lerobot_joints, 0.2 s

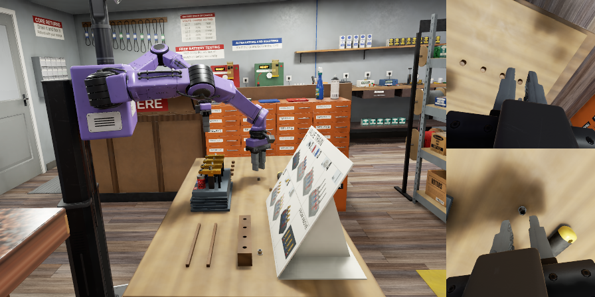R joints 95 7 50 58 -41 -72 -56, 602 -82 72, -1 0 -100, 89 45 -1, 26. L joints 130 43 43 119 -51 -74 -104, 435 184 196, 0 0 -100, 7 100 0, 17. Torso joints 827. Base. Camera 231 -1293 474, 18 95 -25, 98 -20 -5
{"right_j1.pos": 95.4, "right_j2.pos": 7.1, "right_j3.pos": 49.9, "right_j4.pos": 57.7, "right_j5.pos": -41.4, "right_j6.pos": -72.3, "right_j7.pos": -55.8, "right_grip.pos": 27, "left_j1.pos": 129.7, "left_j2.pos": 43.1, "left_j3.pos": 43.1, "left_j4.pos": 119.0, "left_j5.pos": -51.0, "left_j6.pos": -74.0, "left_j7.pos": -103.9, "left_grip.pos": 18, "t1.pos": 826.6, "forward.pos": 0.0, "left.pos": 0.0, "turn_left.pos": 0.0}

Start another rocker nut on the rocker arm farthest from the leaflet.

{"right_j1.pos": 94.7, "right_j2.pos": 6.8, "right_j3.pos": 49.8, "right_j4.pos": 57.3, "right_j5.pos": -42.1, "right_j6.pos": -71.3, "right_j7.pos": -57.0, "right_grip.pos": 27, "left_j1.pos": 129.7, "left_j2.pos": 43.1, "left_j3.pos": 43.1, "left_j4.pos": 119.0, "left_j5.pos": -51.0, "left_j6.pos": -74.0, "left_j7.pos": -103.9, "left_grip.pos": 18, "t1.pos": 826.6, "forward.pos": 0.0, "left.pos": 0.0, "turn_left.pos": 0.0}
